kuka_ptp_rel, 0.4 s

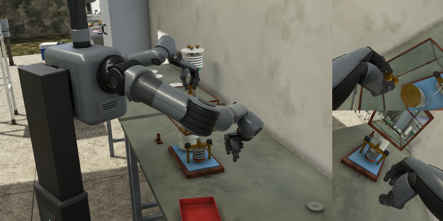R joints 5 76 -25 107 109 -42 -56, 482 -316 132, 6 14 -99, 51 85 15, 34, tips 17 21 123, 26 72 124, 6 72 124, -13 40 67. L joints 58 38 -55 117 39 -88 63, 555 -16 344, 0 0 -100, -97 26 0, 19, tips 16 -28 123, 25 -63 125, 6 -64 125, -13 -57 121. Torso joints 832. Base. Camera -629 -1216 837, 61 71 -34, 74 -67 -6

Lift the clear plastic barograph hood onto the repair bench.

R: PTP_REL {A1 -0.11, A2 0.02, A3 0.08, A4 -0.02, A5 0.10, A6 0.01, A7 -0.14}
R: GRIP(34.4)
L: PTP_REL {A1 -1.89, A2 6.86, A3 5.97, A4 -4.79, A5 4.65, A6 5.01, A7 -8.23}
L: GRIP(4.4)
